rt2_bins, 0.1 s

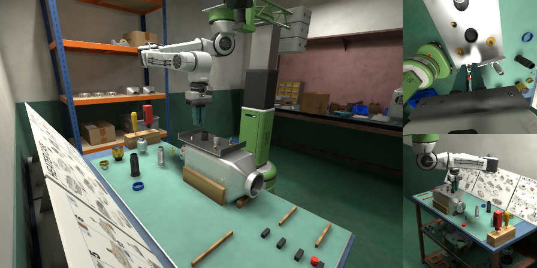R 642 175 219, 0 0 -100, 99 -13 0, 13. Base. Camera 1144 732 407, -65 -70 -30, -74 68 2

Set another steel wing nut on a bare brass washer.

0 125 134 122 128 129 134 233 128 128 128
